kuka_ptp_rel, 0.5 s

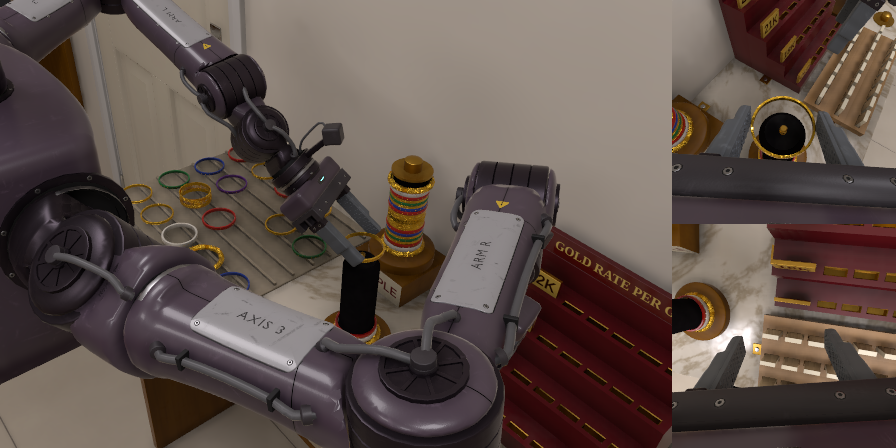R joints 127 75 -126 109 -71 12 112, 474 -344 168, 19 20 -96, 21 -97 -15, 78. L joints 105 23 -109 114 -28 -16 -65, 463 -144 206, 36 -68 -64, -88 -47 0, 64. Torso joints 757. Base. Camera -62 -659 797, 54 59 -61, 76 -65 5

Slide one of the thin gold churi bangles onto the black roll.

R: PTP_REL {A1 -0.03, A2 -0.07, A3 -0.01, A4 -0.05, A5 0.03, A6 0.02, A7 0.01}
L: PTP_REL {A1 -3.40, A2 -0.58, A3 -2.29, A4 -1.10, A5 3.21, A6 -2.20, A7 -3.47}
L: GRIP(60.0)
